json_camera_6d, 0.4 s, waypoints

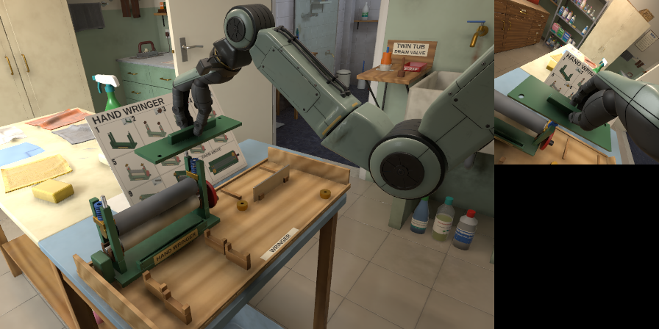R -121 -85 745, -8 85 52, -76 -39 52, 8, tips 19 43 148, 31 69 150, 9 70 149, -14 51 67. Base. Camera 1282, -4 -89 -45
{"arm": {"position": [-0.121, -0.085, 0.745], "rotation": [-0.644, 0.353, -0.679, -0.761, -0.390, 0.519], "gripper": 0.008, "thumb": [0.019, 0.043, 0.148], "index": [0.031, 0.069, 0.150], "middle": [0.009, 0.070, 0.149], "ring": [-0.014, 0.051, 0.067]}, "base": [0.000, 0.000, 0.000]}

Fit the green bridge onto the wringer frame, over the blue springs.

{"arm": {"position": [-0.185, -0.046, 0.670], "rotation": [-0.641, 0.364, -0.675, -0.767, -0.284, 0.575], "gripper": 0.000, "thumb": [0.024, 0.073, 0.135], "index": [0.028, 0.053, 0.143], "middle": [0.007, 0.057, 0.143], "ring": [-0.014, 0.051, 0.068]}, "base": [0.000, 0.000, 0.000]}
